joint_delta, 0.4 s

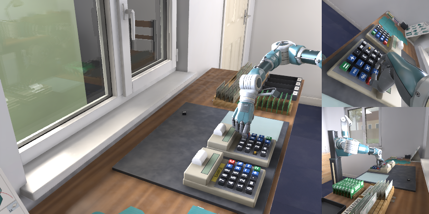R joints 85 55 -99 114 94 -44 -18, 461 -73 809, -3 1 -100, 32 95 0, 7, tips 18 31 107, 18 61 109, 7 45 63, -10 43 56, -22 42 51. Torso joints 592. Base. Camera 656 982 1413, 13 -90 -42, -99 -13 -1

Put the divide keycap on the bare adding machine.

R499500499500499501500506t499495500i499506500m500499503r500499501l500500501 B500500500
